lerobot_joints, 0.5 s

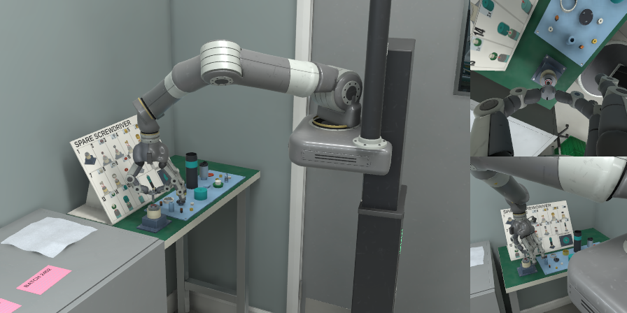R joints -52 71 -60 99 53 69 103, 612 90 113, 0 -1 -100, -94 -35 1, 23, tips 0 -25 158, 30 95 176, 0 21 160, -30 95 177. Torso joints 852. Base. Camera -200 1776 899, 29 -90 -34, -95 -30 0
{"j1.pos": -51.6, "j2.pos": 70.6, "j3.pos": -60.1, "j4.pos": 99.0, "j5.pos": 53.2, "j6.pos": 69.1, "j7.pos": 103.3, "grip.pos": 15, "thumb_x.pos": 0.0, "thumb_y.pos": -25.3, "thumb_z.pos": 158.0, "index_x.pos": 30.3, "index_y.pos": 95.2, "index_z.pos": 176.1, "middle_x.pos": 0.0, "middle_y.pos": 21.3, "middle_z.pos": 159.7, "ring_x.pos": -30.3, "ring_y.pos": 94.6, "ring_z.pos": 176.7, "t1.pos": 852.0, "forward.pos": 0.0, "left.pos": 0.0, "turn_left.pos": 0.0}

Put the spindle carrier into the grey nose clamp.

{"j1.pos": -51.2, "j2.pos": 71.1, "j3.pos": -59.5, "j4.pos": 98.8, "j5.pos": 54.1, "j6.pos": 68.6, "j7.pos": 103.0, "grip.pos": 6, "thumb_x.pos": 0.0, "thumb_y.pos": -20.5, "thumb_z.pos": 155.9, "index_x.pos": 30.3, "index_y.pos": 95.9, "index_z.pos": 175.9, "middle_x.pos": 0.0, "middle_y.pos": 14.8, "middle_z.pos": 157.2, "ring_x.pos": -30.3, "ring_y.pos": 94.4, "ring_z.pos": 176.7, "t1.pos": 852.1, "forward.pos": -0.1, "left.pos": 0.0, "turn_left.pos": 0.0}
